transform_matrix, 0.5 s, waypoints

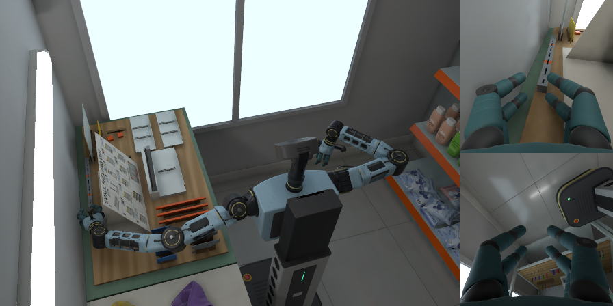R 356 -313 43, 6 12 -99, -87 50 1, 30, tips 19 -23 131, 19 24 131, -19 23 131, -19 -24 131. L 348 829 56, 92 21 -34, 22 -98 -1, 31, tips 19 24 131, 19 -23 131, -19 -23 131, -19 23 131. Base. Camera -866 581 1611, 65 -22 -73, -29 -96 2
right matrix: -0.492 -0.868 0.063 0.356 -0.860 0.496 0.121 -0.313 -0.136 0.005 -0.991 0.043; gripper: 0.030; thumb: 0.019 -0.023 0.131; index: 0.019 0.024 0.131; middle: -0.019 0.023 0.131; ring: -0.019 -0.024 0.131
left matrix: 0.333 0.220 0.917 0.348 0.070 -0.976 0.208 0.829 0.940 -0.006 -0.340 0.056; gripper: 0.031; thumb: 0.019 0.024 0.131; index: 0.019 -0.023 0.131; middle: -0.019 -0.023 0.131; ring: -0.019 0.023 0.131
base: 0.000 0.000 0.000

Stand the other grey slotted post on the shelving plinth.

right matrix: -0.492 -0.868 0.064 0.357 -0.860 0.496 0.122 -0.313 -0.137 0.005 -0.991 0.043; gripper: 0.031
left matrix: 0.333 0.220 0.917 0.373 0.069 -0.976 0.208 0.828 0.940 -0.006 -0.340 0.053; gripper: 0.028; thumb: 0.019 0.023 0.131; index: 0.019 -0.022 0.131; ring: -0.019 0.022 0.131
